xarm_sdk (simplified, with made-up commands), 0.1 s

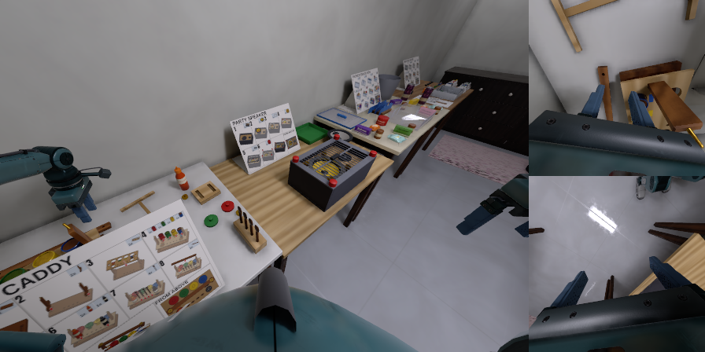R 325 -462 283, 0 0 -100, 0 100 0, 110. L 437 597 124, -12 11 -99, -90 -44 7, 44. Base. Camera 113 3 607, 74 3 -67, 4 -100 0
right.set_servo_cartesian([325.4, -462.2, 283.5, -179.9, 0.0, -180.0])
right.set_gripper_position(850)
left.set_servo_cartesian([437.4, 597.0, 124.0, 176.1, 8.6, -64.7])
left.set_gripper_position(339)
base.move(0.0, 0.0, 0.0)

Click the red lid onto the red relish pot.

right.set_servo_cartesian([325.0, -462.2, 283.3, -180.0, 0.0, -180.0])
left.set_servo_cartesian([468.6, 538.0, 117.9, 176.0, 6.9, -71.8])
base.move(0.0, 0.1, 0.0)
